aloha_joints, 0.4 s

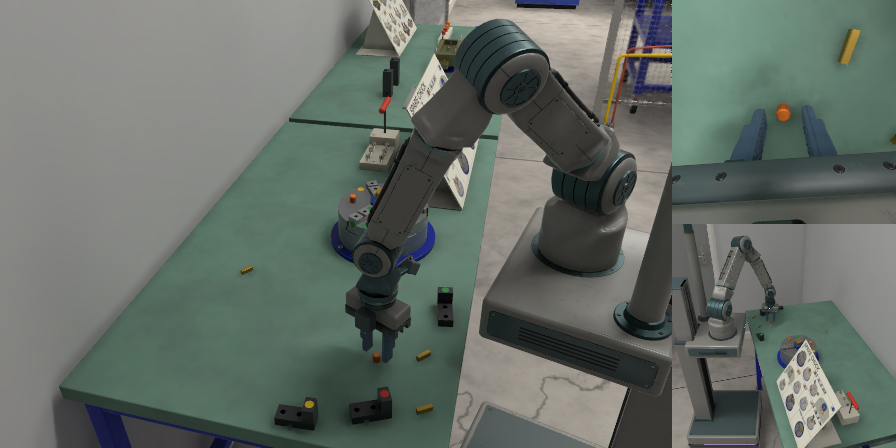R joints -70 42 -24 124 45 22 109, 326 306 869, 1 0 -100, -98 19 -1, 35. Torso joints 595. Base. Camera -47 1029 1679, 44 -71 -55, -86 -51 -4
[-1.215, 0.732, -0.419, 2.170, 0.783, 0.389, 1.908, 0.32, 0.595, 0.000, 0.000, 0.000]

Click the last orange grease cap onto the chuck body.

[-1.193, 0.765, -0.396, 2.161, 0.848, 0.371, 1.844, 0.32, 0.595, 0.000, 0.000, 0.000]
